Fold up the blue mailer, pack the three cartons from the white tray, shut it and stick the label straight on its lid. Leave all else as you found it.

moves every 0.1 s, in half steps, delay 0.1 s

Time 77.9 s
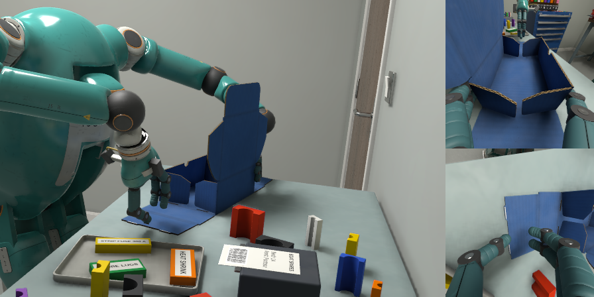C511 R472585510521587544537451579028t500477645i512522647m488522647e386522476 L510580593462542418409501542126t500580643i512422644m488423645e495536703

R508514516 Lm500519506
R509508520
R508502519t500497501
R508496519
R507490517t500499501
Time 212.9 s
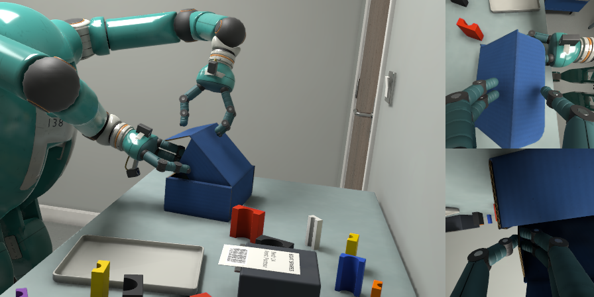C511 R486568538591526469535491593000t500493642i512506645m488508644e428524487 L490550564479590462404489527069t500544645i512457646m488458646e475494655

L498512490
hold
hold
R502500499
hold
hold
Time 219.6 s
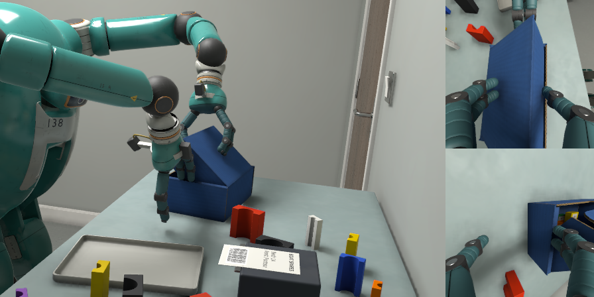C511 R482579521516589542524455586106t500439645i512562646m488561646e406511466 L494563560503589455406518529071t500545645i512457646m488457647e475496658

Ri500491502 L497526503501498502500t500498501
R500514500 L499524503504500516500m500502500e503512488
Ri500491502m500495501 L501524502508500525500t500497500i500501500m500503500
Ri500491502 L499522503509500527500t500492499i500505500m500508500
L499520503507500521500m500509501
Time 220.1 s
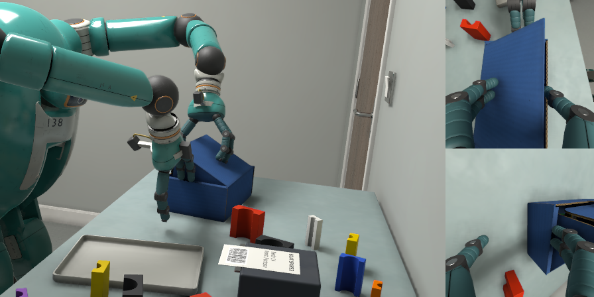C511 R483579521516589542524455586105t500439645i512561646m488560647e406511466 L493567560497590456405511530076t500547646i512457646m488451645e475498656

Ri500490502
Lt500491500i500503500m500511502
Lt500490499i500503500m500512501
R497512497 Li500503500
R492496492493502503500m500496501 L499516503506498508500t500493499i500500501m500511501
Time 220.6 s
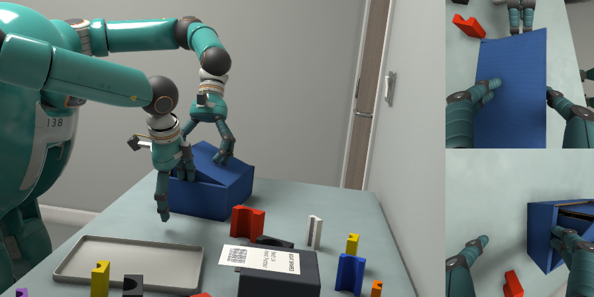C511 R483579521516589542524455586104t500439645i512560646m488560647e406511466 L492567560494590457405508530072t500545646i512463646m488450645e475499656

R488476488491504504500t500504500i500491501m500494500e490468496 L495516504508498509500t500499500i500493500m500506502
R489446485482506499500t500512500i500488500m500488500 L491516504510500509500t500504500i500489500m500503502
R493422488475506493500i500505499m500490499 L491512504508500509500t500503500i500491500m500505502
R493414490470506491500t500509500m500489500 L491510504508498508500t500506500i500491500m500503502
R496420486471508493500t500505500m500488500 L491508504509498505500t500505500
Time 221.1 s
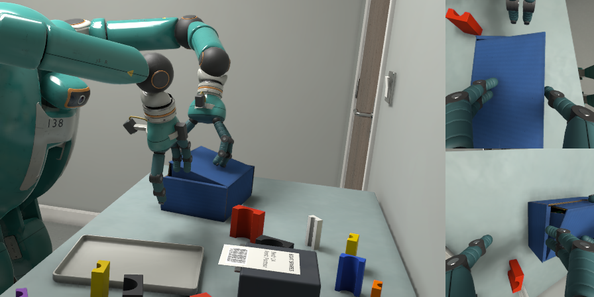C511 R480566517520594529527466590085t500449646i512553647m488548647e403499465 L491568561493592461405505530081t500548645i512454647m488447646e475498654

R505448465489516494500t500505500m500488500 L489510505510500504500t500505500i500494500m500503502
R514478442507526495500t500507500m500488500 L489512505512500503500t500504500
R518496429517530493500t500508500m500488500 L488512503514498503500t500504500i500495500m500505501
R520498429518528492500t500507500m500488500e463502483 L490512502516498502500t500504500i500496500m500505501
R520496429517528495500t500505500m500488500 L488512503516498502500t500504500i500495500
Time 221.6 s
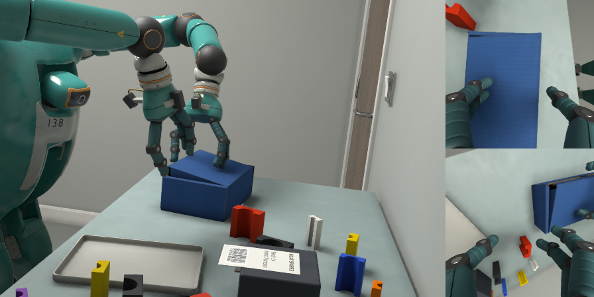C511 R482556506529593522541467585072t500457646i512559647m488533647e397496463 L489568561494595468405503530093t500554645i512448647m488441646e475496651

R520496429517530495500t500509500m500495500 L488516503518498501500t500504500i500496500m500506502
R518498429517530495500t500511500m500495500 L487520501525500498500t500504500i500496500
R518496429518530492500t500512500m500497500 L488522498529500496500
R519496427518530492500t500512500m500497500 L491518499520498500500t500501500
R520496429517528493500t500506498i500492500m500493498 L496506502508498503500t500499500i500501500m500508501
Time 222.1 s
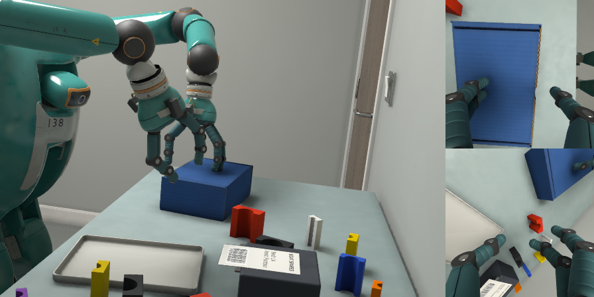C511 R488555487542587527559452565054t500470646i512559647m488522647e389498460 L487571561498599486405502530104t500560646i512442647m488437646e474493640

R521496432517528495500t500503500i500497500m500499500 L497488503t500495500i500502500m500505501
R519496431517530495500t500503500i500490500 L502466506501500502500t500488501i500507501m500510502
R518494429517530493500t500502501i500488500 L513450514498500496500t500479500i500515501m500514502e494466518
R517496428517530493500 L518450527498500490500t500478500i500517501m500516502
R519496431517530493500i500488500e506506499 L523458540496500484500t500505499i500500499m500501499
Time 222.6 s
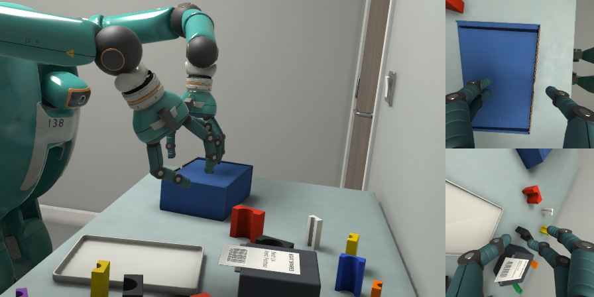C511 R493553466555579528570438535039t500478645i512547647m488520647e386502459 L488564564500599489405504530078t500545646i512451648m488449648e473487643

R520496430517530495500i500488500 L531462548494500481500t500511499i500497498m500499498
R520496430517530495500i500488500 L534462551496500480500i500496499m500495498
R519500431517528495500i500488500 L532466549496500480500t500499500i500507499m500504499
R519496431517528493500i500488500 L532464549496500480500t500496500i500502500m500502500
R516496435517528493500i500488500 L533462551496500480500t500490500i500505500m500505500
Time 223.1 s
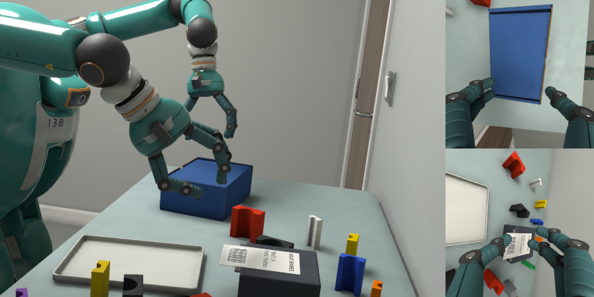C511 R498551447566571523572431505030t500478646i512531647m488520647e390505459 L497553576519597484407523529080t500550646i512455646m488452647e470479659

R511500460511518495500t500511496i500494498m500492497 L530464550494500481500t500481498i500511499m500513499
R505502485t500501500i500497500m500501500 L528466547494500481500t500498500i500502500m500504500
Rt500498500i500497500m500501500 L519478529497498488500t500503500e485484532
Ri500498501 L507494510
L500502500500500500500
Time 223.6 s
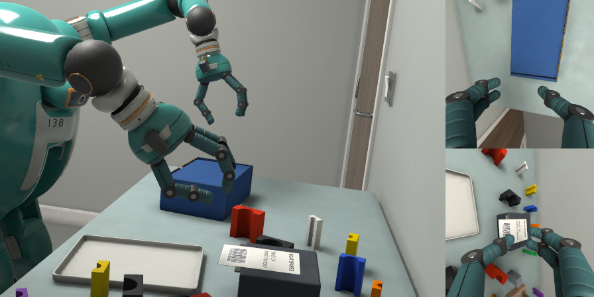C511 R500551440570568521570429492023t500480645i512522646m488519646e391507460 L504545587533592481411537527067t500542645i512459646m488458647e466476669

hold
R500504500
R504522500
R508544499499500498500
R510556498e512524503
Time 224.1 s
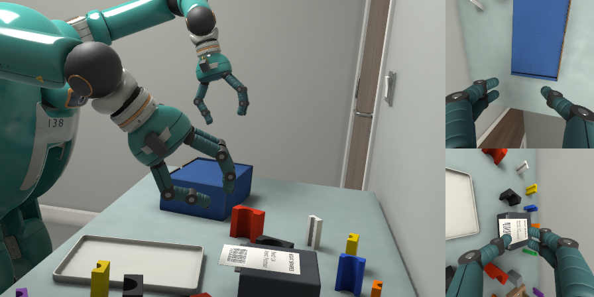C511 R501552440570568521570429492025t500478645i512521647m488520646e392508460 L504545587533592480411537527070t500544645i512458646m488457647e466476670

R509556496e513524505
R510554498499500498500e516528506
R509554496
R507542497
R508536499499500498500
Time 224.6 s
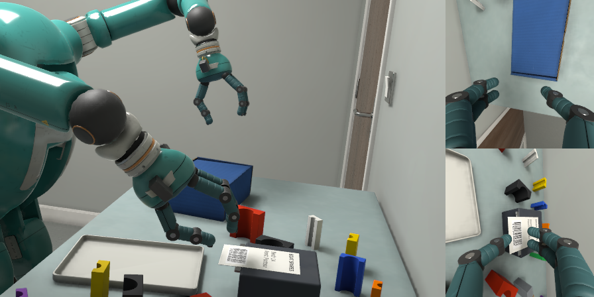C511 R503567439572567520569428493025t500478645i512521647m488520646e396515461 L504545587533592480411537527070t500544645i512458646m488457647e466476670

R513522499499502494500
R517514499499502494500
R521506498499500492500
R523504497499500492500t500503501i500497500m500498501
R514502498t500502500i500497499m500499500
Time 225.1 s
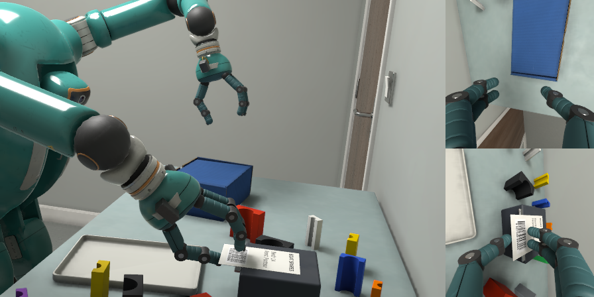C511 R508573439575563520565424493025t500478645i512521647m488520646e400522464 L504545587533592480411537527070t500544645i512458646m488457647e466476669

R506498499t500502500i500497500m500498500
R499496498t500502500i500499500
R498498501t500505498i500497499m500497499
R498498501t500505500i500495500m500495500
R499496498t500504500
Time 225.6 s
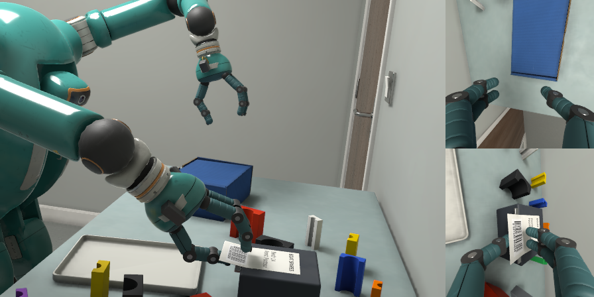C511 R509572439576562519564424493017t500483645i512517646m488517646e400522464 L504545587533592480411537527070t500544645i512458646m488457647e466476669

R499496498t500503501
R500496500t500504500i500496500m500496500
Rt500504500i500495500m500495500
Rt500505500i500495500
Rt500504500i500495500m500495500
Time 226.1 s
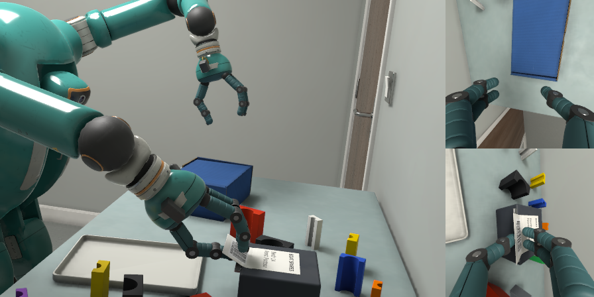C511 R509571438576562519564424493005t500489645i512511647m488511646e400521464 L504545587533592480411537527070t500544645i512458646m488457647e466476669

Rt500504500i500495500m500495500
Rt500504500i500495500m500495500 L502500499502502499500t500499500i500501500m500501500
Rt500501499i500499499m500499499 L504504500502516499500t500495500i500503500m500503500
Rt500504498i500497498m500498498 L507508501503530501500t500497500
Rt500507496i500495497m500495497 L509508505503536501500t500492500i500506500m500506500
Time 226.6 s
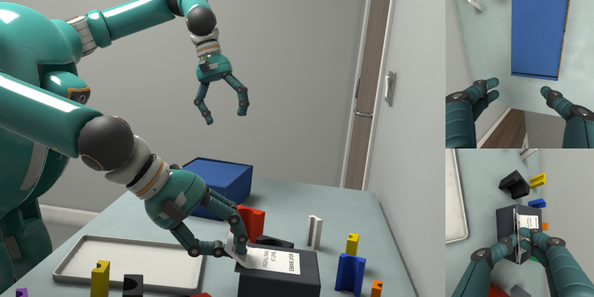C511 R509571438576562519564424493000t500492646i512507647m488507647e400521464 L504546587531593479414537534066t500542645i512459646m488459647e466477671

R500498500t500508496 L510508504503538501500t500498500i500503500m500503500
R496486500 L510508502503538501500t500493500i500505500m500505500
R494476501i500494498 L508510503503538501500t500499500i500502500m500502500
R494470501m500494498 L508508503503538501500t500495500i500504500m500504500
R494466501 L508508503503538501500t500499500i500501500m500501500
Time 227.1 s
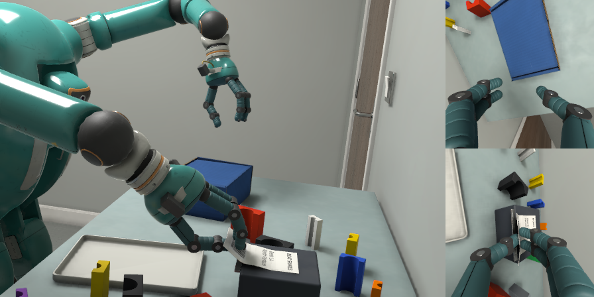C511 R508568438576562519564424493000t500493644i512506646m488507646e398519463 L506548587522593472431535563055t500536645i512464647m488464647e468483674

R494460501 L508508503503538501500t500496500i500503500m500503500
R492452501 L510510502504538500500t500499500m500503500
R490446502e484464494 L510508502504538500500t500496499i500503499m500504499e508512494
R490442502e484462494 L510510502503540501500t500498500i500503500m500503500e506512493
R490442502e487468495 L510508502503538501500t500495499i500503499m500503499
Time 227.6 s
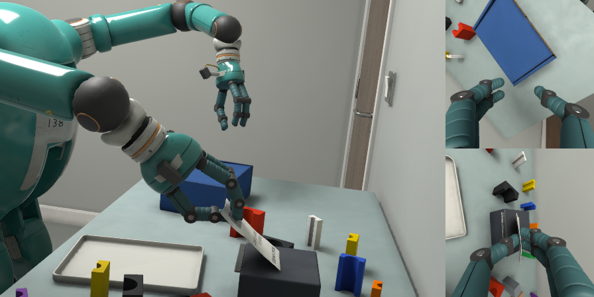C511 R506556439576562519564424493000t500493644i512506646m488507646e394511461 L508550588510594469457533584047t500532645i512468646m488468646e469487673

R492444501e488472497 L510510502503538501500t500489498i500508499m500508499
R492442501e488472498 L509508501503538501500t500498500i500501500m500502500
R491448508e486472497 L507508501503538501500t500492498i500507499m500507499
R492466543e469470494 L510506502504538498500t500503502i500501501m500501501
R491498582501502502500 L508512503504538500500t500497500i500503500m500503500
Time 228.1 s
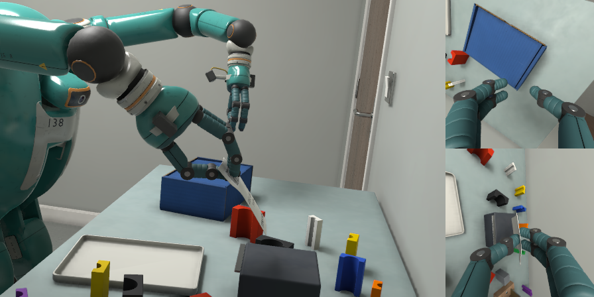C511 R504540440576562519564423493000t500493644i512506646m488507646e389503459 L511552589498595469489531595033t500524644i512473645m488474646e472492669

R493506601502504499500 L509508501503538501500t500503502i500501501m500500501
R493506601502506499500 L509506501503538501500t500495499i500503500m500504499
R492508603 L510508502504538500500t500500501i500502501m500502501
R493508605501504502500 L509508501504536500500t500494498i500504499m500504499
R493508601501506502500 L504506500502522499500t500487496i500510498m500510498
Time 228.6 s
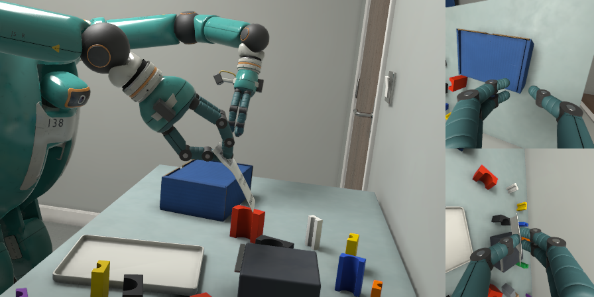C511 R502542467577562516563423491000t500493644i512506646m488507646e382496459 L513555589487596475522528593030t500523645i512476646m488477646e474496662

R494506603e508474508 L500502500500508500500t500502500i500501500m500500501
R494506603500504500500 L501500502i500498501m500498501
R494506603500506500500 Lm500495501
R493510601501506502500
R495506600500506500500 Lt500501501
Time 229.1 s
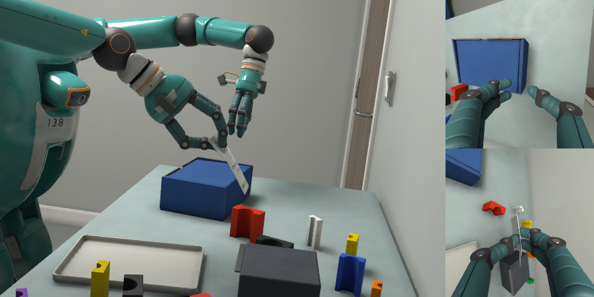C511 R500543494578562513563423488000t500493644i512506646m488507646e387493461 L513555589485596476529528592029t500524645i512478646m488478647e474497661

R494506598
R493506601500504500500
R493506601501506502500e560506523
R495508600e567506530
R495508600500504500500e569510536
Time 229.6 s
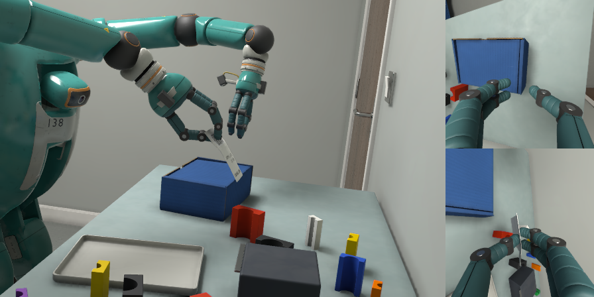C511 R499545519578562509563423485000t500493644i512506646m488507646e398495464 L513555589485596476529528592030t500524646i512477646m488477646e474497662

R493506601500506500500e573510543
R493506601e577510552
R495508600500504500500e577510559
R495506600500504500500t500506498i500494497m500494497e576510567
R494502594500504500500e569506571
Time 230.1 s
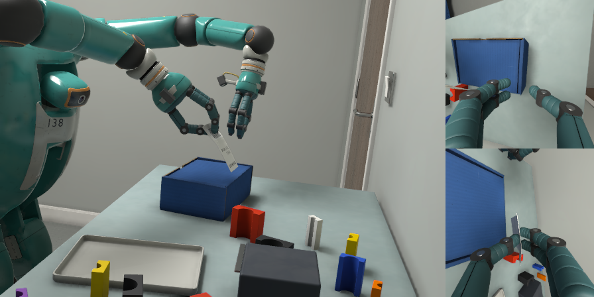C511 R497547546578562506562424482000t500493644i512506646m488507646e418497477 L513555589485596476529528592030t500524646i512477646m488477646e475497661

R496504558
R498502520500502500500
hold
R499500498
hold
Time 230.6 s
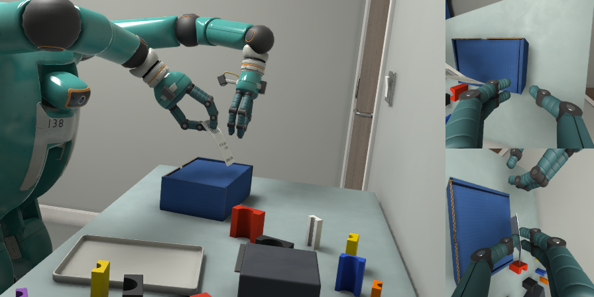C511 R496547559579562504561423481000t500493645i512506646m488507646e428498486 L513555589485596476529528592030t500524646i512477646m488477646e475497662

hold
R502502499 L500502500
L498502501
hold
L501500502
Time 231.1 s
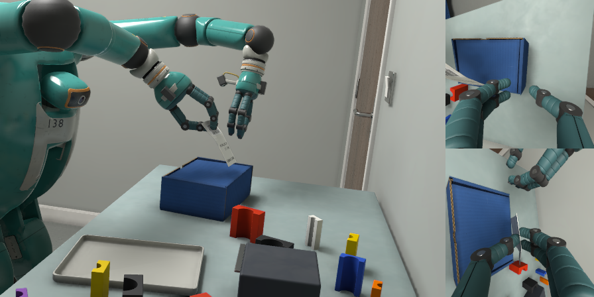C511 R497547559578562505561423481000t500493645i512506646m488507646e428499486 L513555589485596476529528592030t500524646i512477646m488477646e475497662

hold
hold
R502518504 L504502490
R504536505 L507504480502500499500
R503540503 L507506475503500501500
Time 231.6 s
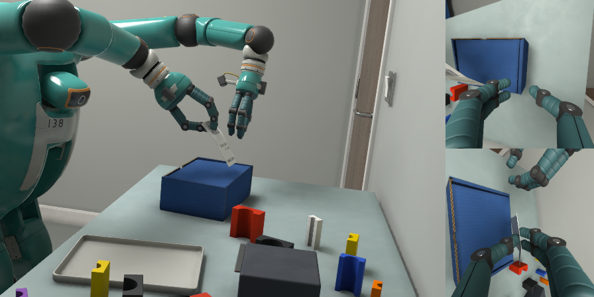C511 R497550560578562505561423481000t500493645i512506646m488507646e429501487 L513556588485596476529528592030t500524646i512477646m488477646e475497659

R503530501 L508504477503500501500
R496526502 L508504477
R489524505501500502500 L508504477502500499500
R484524504 L508504477503500501500
R483522505502500504500e502506504 L508506477503500501500
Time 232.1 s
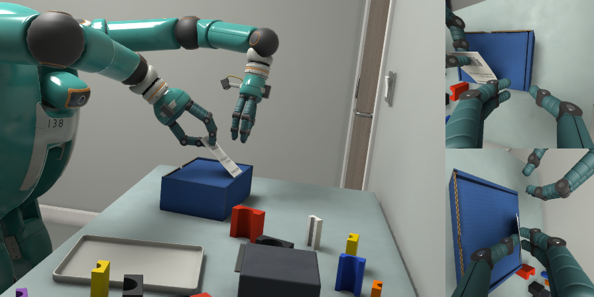C511 R496558561578562505562424481000t500493645i512506646m488507646e429506487 L515557582484596478528526592030t500524646i512477646m488477646e476499651

R483524505501500508500 L510506476502500499500
R486524504502500510500 L510504476502502499500
R488526503503500512500 L508506477503502501500
R491522504505500513500 L508504477503500501500
R493520503504500516500 L510502476
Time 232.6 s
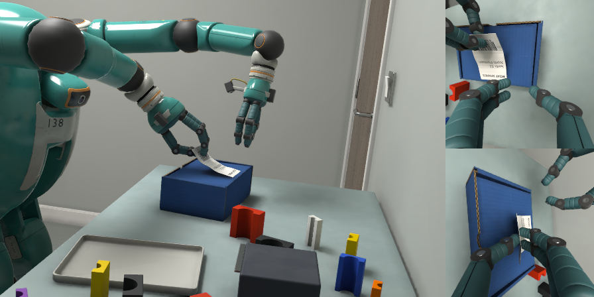C511 R492564562573568506568429479000t500493645i512506646m488507646e430508488 L518558576483597480529524593030t500524646i512477646m488477646e475501640

R494518501504500514500 L508504479502500499500
R496510502503500507500 L505504485
hold
R500500500
hold
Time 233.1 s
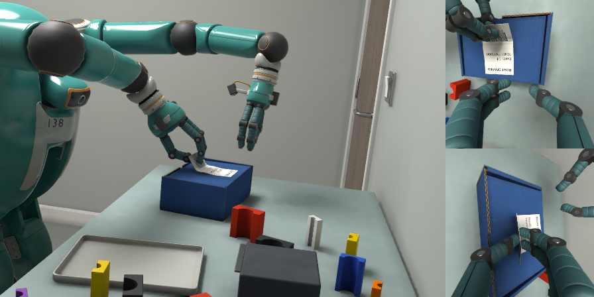C511 R491568562567573508573436477000t500493645i512506646m488507646e430509487 L519559572483597481529523593030t500524646i512477646m488477646e475502635

L497500499502500499500
L489508485506500499500
L479514470511500500500
L473520462513500501500e486500447
L473518462513500501500e484502442
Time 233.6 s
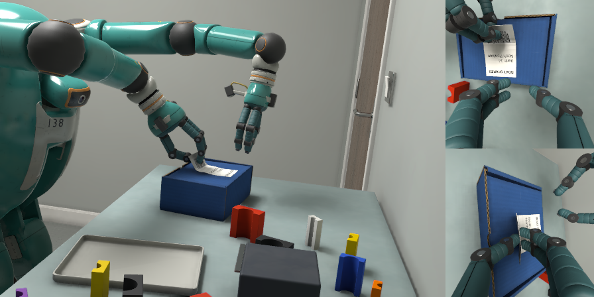C511 R491568562567573508573436477000t500493645i512506646m488507646e429509487 L516561568484598487529518594030t500524646i512477646m488477646e473502628

L475518461513500501500e481508441
L474520463513502501500
L477520466511502500500
L482516473509500501500
L487520484
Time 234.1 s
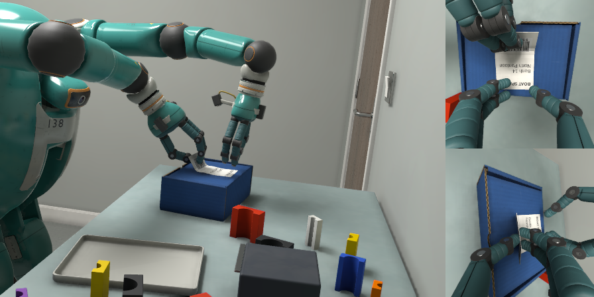C511 R491568562567573508573435477000t500493645i512506646m488507646e430509487 L509566559483598498530507595030t500524646i512477646m488477646e468505613

L493522494
L500520500
Rt500505498i500496498m500496498 L498520501
Rt500502499i500499499m500499499 L497512499
R502500499t500499500i500501500m500501500
